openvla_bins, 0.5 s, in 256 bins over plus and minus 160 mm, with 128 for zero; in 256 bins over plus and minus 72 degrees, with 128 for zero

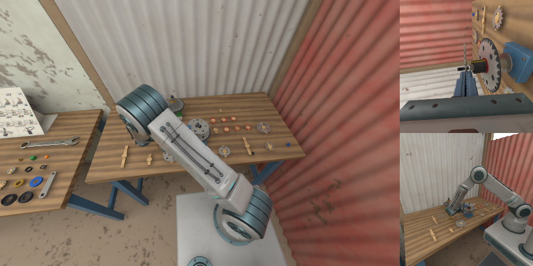R -59 -26 740, 92 -20 34, -14 64 75, 1. Base. Head -7 52. Camera 730, 0 -61 -79

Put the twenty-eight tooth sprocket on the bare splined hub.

129 130 135 128 128 129 0 128 128 128 128 128
